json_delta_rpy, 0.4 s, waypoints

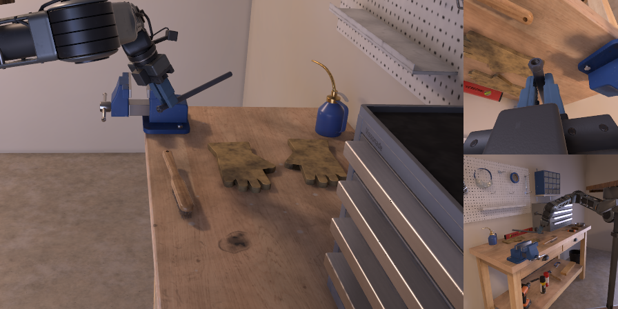R 798 -232 1034, 40 -26 -88, 13 97 -23, 14. Camera -250 -1123 1571, 75 50 -44, 58 -81 8

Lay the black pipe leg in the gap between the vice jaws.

{"arm": {"position": {"x": 6.9, "y": 73.6, "z": 12.9}, "rotation": {"roll": -3.0, "pitch": 3.9, "yaw": 25.2}, "grip": 0.00}}
